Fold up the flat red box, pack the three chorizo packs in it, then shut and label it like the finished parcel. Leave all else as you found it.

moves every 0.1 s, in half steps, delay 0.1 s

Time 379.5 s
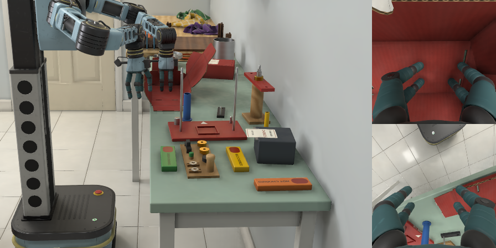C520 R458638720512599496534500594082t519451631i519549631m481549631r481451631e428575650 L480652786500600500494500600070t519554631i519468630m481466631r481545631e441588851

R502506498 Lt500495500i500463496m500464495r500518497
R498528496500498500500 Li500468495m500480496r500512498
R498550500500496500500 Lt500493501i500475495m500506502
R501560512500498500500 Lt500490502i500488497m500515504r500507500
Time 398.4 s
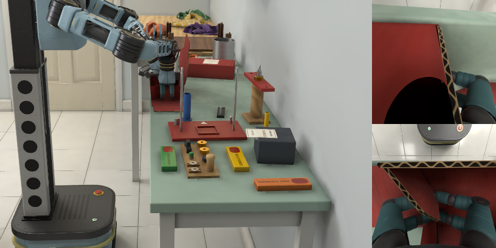C520 R482658753500600500492500600000t518495606i519508607m481508607r481494606e452588683 L485654800553584511487494599005t519508605i519487605m481487607r481508606e430594864

L498518496t500498500i500500499m500504496r500497497
L498512496t500499501i500499500m500503498r500498499
L498508496t500500501i500498500m500502498r500499499e502502494
L498504496i500498501m500501499r500499500
L498506494t500500501i500498501r500499500
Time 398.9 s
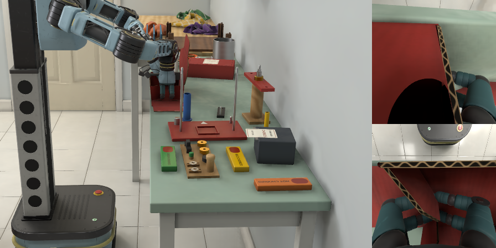C520 R482658753500600500492500600000t518495606i519508607m481508607r481494606e452588683 L485653800554583512487494599008t519509606i519485606m481486607r481509606e431594864

L498512494i500498501m500501499r500499500
L498516496t500498500i500500501m500503499r500497499
L496522496
L496526496m500502499r500498499
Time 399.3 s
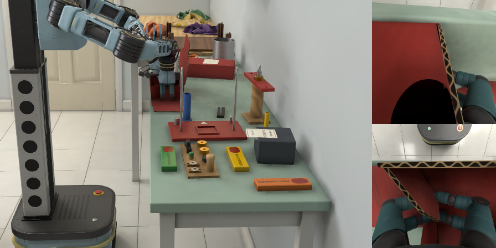C520 R482658753500600500492500600000t518495606i519508607m481508607r481494606e452588683 L485654800555583512487494599008t519509607i519484607m481487607r481509607e430594864

L498530496
L498532496
L498536496
L498538496
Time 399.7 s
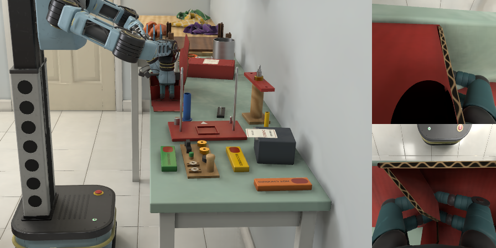C520 R482658753500600500492500600000t518495606i519508607m481508607r481494606e452588683 L485654800554583512487494599008t519509607i519484607m481487607r481509607e431594864

L498542498
hold
R502502498 L502502498500500500500
hold
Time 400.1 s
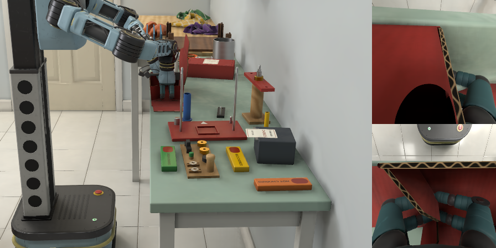C520 R482658753500600500492500600000t518495606i519508607m481508607r481494606e452588684 L484654800552585511488495599008t519509608i519485606m481487607r481509607e431594864

hold
hold
L498502498
R498504498
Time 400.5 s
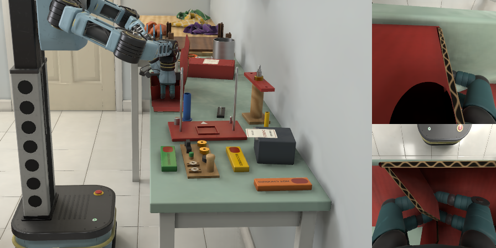C520 R482658752500600500492500600000t518494606i519508608m481508608r481494606e452588683 L485654800551585511488495599008t519509608i519485607m481487607r481509607e431594864

L496508498502500492500
L494518500507498482500
L492522500507498480500t500498499r500498499
hold
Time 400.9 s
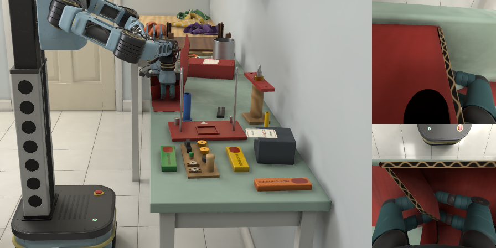C520 R482658752500600500492500600000t518494606i519508608m481508608r481494606e452588683 L485654800555583513487494599008t519509608i519485607m481486608r481509608e431594864

Rt500510492i500483484m500483485r500515487 Lm500502499
Lt500497499m500503499r500497499
hold
Rt500509493i500483486m500484486
Rt500505497i500491494m500491494r500508495 L496514500t500495496i500505497m500507496r500493495
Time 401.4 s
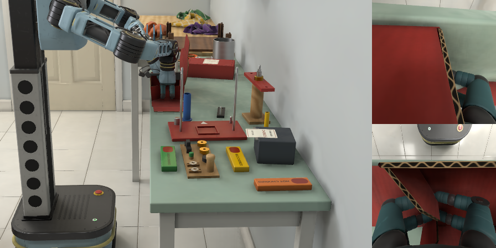C520 R482658752500600500492500600000t518494606i519508608m481507608r481494606e452588683 L485654800554583512487494599008t519509609i519485607m481487608r481509608e431594864

Rt500499500i500501500m500501500r500499500 L496502498t500492494i500510494m500512492r500489491
R501492488t500498500i500503500m500502500r500498500 L498498496t500491492i500511492m500513490r500487489
R502476472t500496500i500504500m500504500r500496500 L498500496i500509494m500513490
R500450462500500498500t500488501i500511500m500511501r500489501 L498502498503500488500
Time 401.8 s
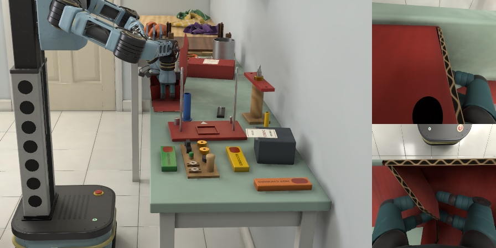C520 R482657751500600500492500600002t518492607i519511609m481510608r481491607e452588683 L485653800555582513487493599003t519508608i519488605m481488607r481508608e431594864

R500426462t500486501i500511500m500512500r500487501 Lt500492493r500488490
R500412474496500500500t500491501i500508500m500508500r500491501 L497506514
R499410490492500500500t500497501i500503500m500503500r500496501 L498508536
R503422478512500503500 L496508558
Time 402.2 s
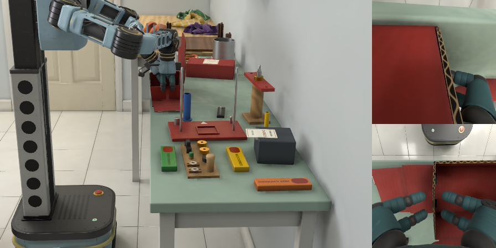C520 R483642745501600499492501600025t518480608i519520609m481520608r481480608e451581676 L485653801557581514487493599003t519507608i519488605m481488607r481508608e429594865

R507444444548498505500 L496506568
R511484413572498506500 L497512554
R512524399574498506500 L498520526
R512554407560500504500e407506420 L500524508
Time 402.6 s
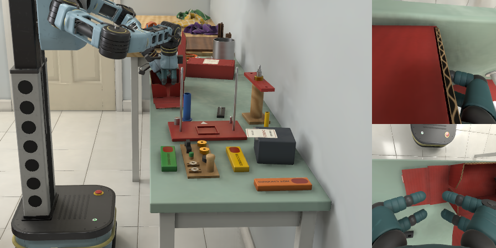C520 R484637734497595532491468594024t518480609i519520609m481520609r481480609e437581658 L484653810557581514486493599003t519507608i519487605m481488607r481508608e425592871

R510570427542502503500 L500522504
R507570454524502499500
R501566480
R498548496
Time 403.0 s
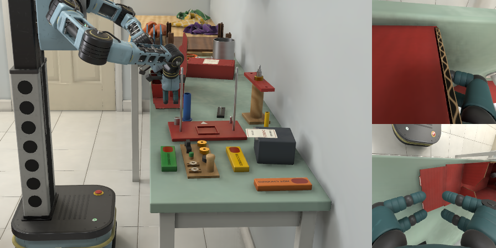C520 R486648725496587550492450586024t518480609i519520609m481520609r481480609e429582652 L484654810555582513487493599003t519507608i519487605m481488607r481508608e425592871

hold
L498516506
hold
hold
hold
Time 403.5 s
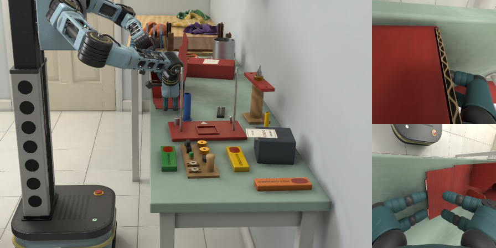C520 R486652724496586550492450586024t518480609i519520609m481520609r481480609e429584653 L484654810555582514487493599003t519507608i519487605m481488607r481508608e425592871

hold
R500498504
R502498506
hold
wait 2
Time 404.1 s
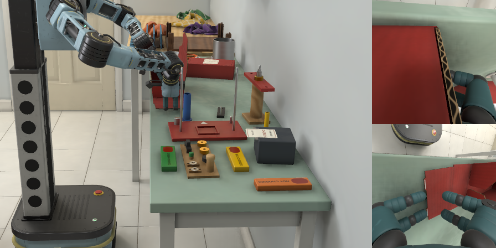C520 R486652725496586550492450586024t518480609i519520609m481520609r481480609e429584653 L484654810555582514487493599003t519507608i519487605m481488607r481508608e425592871

R502514502500498500500
R506528504
R503526510
R501514518500498500500
R497504522
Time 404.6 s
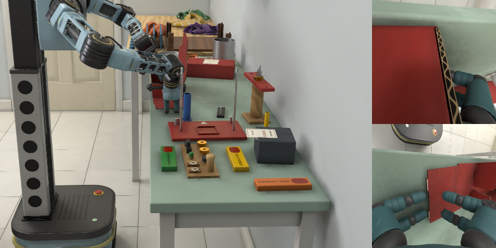C520 R487656725496586550491449586023t518481608i519520609m481520609r481481608e431586654 L484654810555582514487493599003t519507608i519487605m481488607r481508608e425592871

R497502524r500499501
R497498520508500502500
R497492516516500503500t500499502
R495488514522500503500
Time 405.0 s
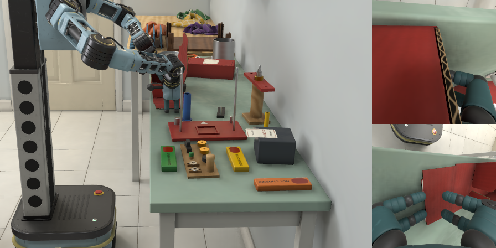C520 R487655727495586551491449586024t518480608i519520609m481520609r481479608e431586655 L484654810555582514486493599003t519507608i519488605m481488607r481508608e425592871

R495484514522500501500t500501499i500498499m500498499r500502499
R495482514524500501500t500505497i500495497m500495497r500507497
R497478514522500501500t500508496i500492496m500492496r500510495
R497468524508500500500t500508496i500491495m500491495r500512494
